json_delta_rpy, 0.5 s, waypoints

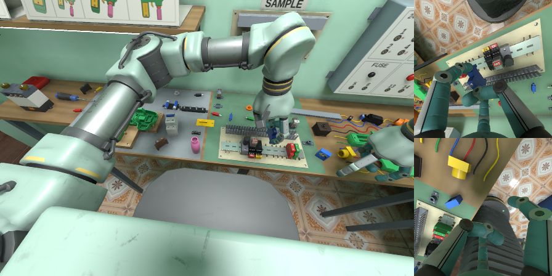R 325 -402 80, 0 0 -100, -100 1 0, 78, tips 0 26 105, 50 29 147, -50 29 147. L 386 -144 118, -7 -19 -98, -9 98 -19, 45, tips 0 -27 106, 29 -13 149, -29 -13 149. Base. Head 7 55. Camera 97 6 470, 57 7 -82, 12 -99 0

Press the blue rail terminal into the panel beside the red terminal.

{"right": {"position": {"x": 0.0, "y": -0.1, "z": -0.1}, "rotation": {"roll": -0.1, "pitch": 0.0, "yaw": 0.0}, "thumb": {"thumb_x": 0.0, "thumb_y": 0.1, "thumb_z": 2.7}, "index": {"index_x": 0.0, "index_y": -0.4, "index_z": 0.1}, "middle": {"middle_x": 0.3, "middle_y": 0.0, "middle_z": 0.1}}, "left": {"position": {"x": 4.1, "y": -78.8, "z": -34.9}, "rotation": {"roll": -0.3, "pitch": 0.2, "yaw": -3.6}, "grip": 0.21, "index": {"index_x": -15.4, "index_y": 2.5, "index_z": -3.8}, "middle": {"middle_x": 14.6, "middle_y": 2.9, "middle_z": -3.5}}, "base": {"forward": 0.0, "left": -0.1, "turn_left": 0.0}}
